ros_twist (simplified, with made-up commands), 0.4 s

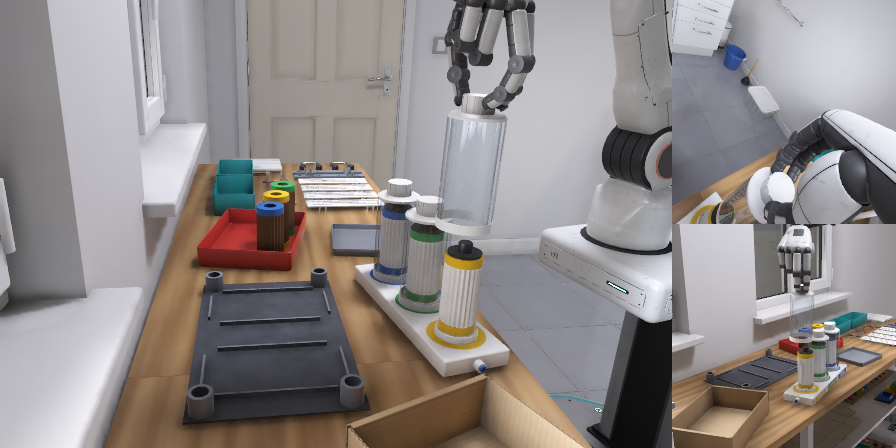R 541 120 406, 2 1 -100, -29 96 1, 33, tips 21 38 176, 35 92 178, 8 93 178, -15 61 79, -31 59 72. Base. Camera 1004 760 484, -35 -87 -33, -93 37 3

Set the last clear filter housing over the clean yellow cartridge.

twist: {linear: {x: -0.013, y: -0.011, z: -0.017}, angular: {x: -0.02, y: 0.00, z: 0.12}}
gripper: {position: 0.019}
thumb: {thumb_x: 0.000, thumb_y: 0.000, thumb_z: 0.000}
index: {index_x: 0.000, index_y: 0.000, index_z: 0.000}
middle: {middle_x: 0.000, middle_y: 0.000, middle_z: 0.000}
ring: {ring_x: 0.000, ring_y: 0.000, ring_z: 0.000}
little: {little_x: 0.000, little_y: 0.000, little_z: 0.000}
cmd_vel: {linear: {x: 0.000, y: 0.000}, angular: {z: 0.000}}
